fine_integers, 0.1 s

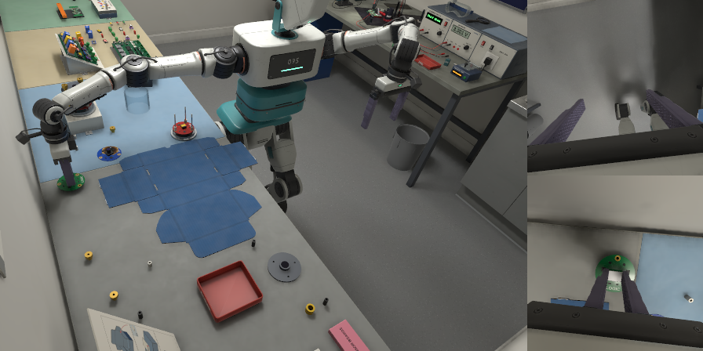R 152 -828 32, 0 0 -100, -100 7 0, 27. L 491 155 235, 0 0 -100, 0 -100 0, 128. Base. Camera 1193 -826 948, -59 44 -68, 50 86 11
15211,-82758,3165,-21473,22929,16,2674,49053,15510,23464,31414,17,-7,12800,0,0,0

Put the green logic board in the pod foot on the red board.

15690,-81653,7365,-21672,22741,16,32,49058,15526,23458,31410,16,-5,12800,-20,2,0
